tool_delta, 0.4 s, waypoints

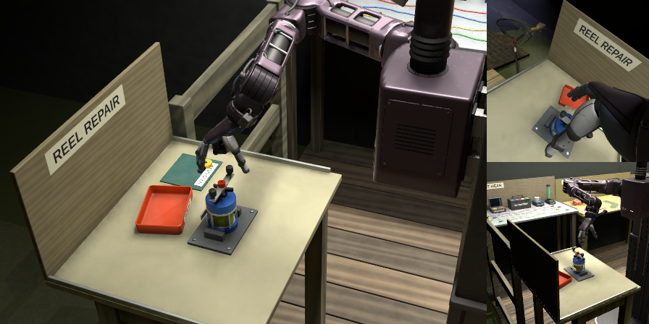R -91 860 1153, 7 97 -24, -94 14 30, 81, tips 13 -11 103, 20 89 104, 5 90 105, -9 34 55, -18 33 50. Base. Camera 1075, -3 59 81, 100 6 0

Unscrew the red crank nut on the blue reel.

R454525484483478509500t500500500i500500500m500500500r500500500l500500500 B500500500
